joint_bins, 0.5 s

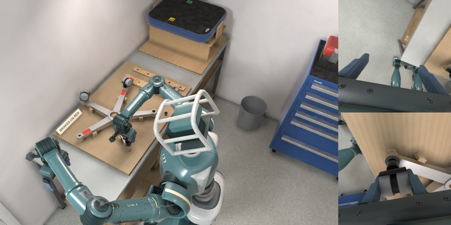R joints 91 36 -96 112 -92 99 -4, 396 -160 130, -5 -23 -97, 98 -18 -1, 52. L joints 132 37 -118 75 -59 98 -148, 508 261 368, 0 0 -100, 0 -100 0, 110. Torso joints 322. Base. Camera -53 697 1476, 17 -63 -76, -95 -31 5

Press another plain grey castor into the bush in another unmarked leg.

125 128 126 128 123 125 129 99 128 128 128 128 128 128 128 255 128 128 128 128
